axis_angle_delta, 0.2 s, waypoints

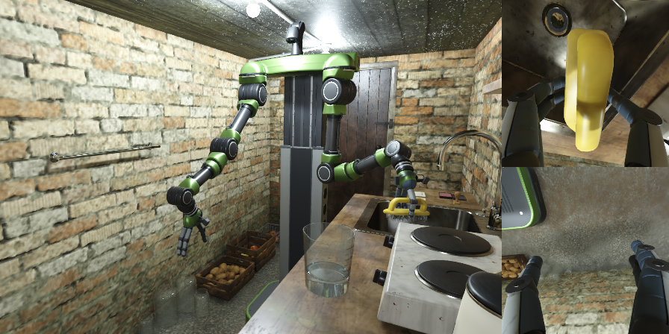R 600 -221 803, 0 0 -100, 100 0 0, 126, tips 0 -75 146, 12 74 147, -12 74 147. L 282 537 969, 10 8 -99, 90 42 12, 52, tips 0 34 145, 12 -34 146, -12 -35 147. Camera 1546 558 1326, -87 -47 -16, -47 88 -1

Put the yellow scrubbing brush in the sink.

right position: 0.1 0.0 -0.1; rotation: 0.42 -0.90 -0.04 0.1
left position: 0.1 0.1 -2.8; rotation: -0.33 -0.21 -0.92 0.5; gripper: 3.7; thumb: 0.0 -2.1 -0.5; index: 0.0 1.9 -0.4; middle: 0.0 1.9 -0.4
